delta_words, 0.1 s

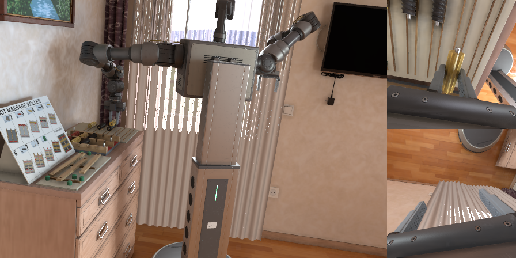R 484 253 2246, 0 100 0, -96 0 -26, 110. L -404 514 2049, 0 100 1, 100 0 -10, 27. Base. Camera 601, 3 24 97, 99 -11 0

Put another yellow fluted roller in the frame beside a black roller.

R right 1 L left 8 near 55 tipaway 0 close 26 B500500500
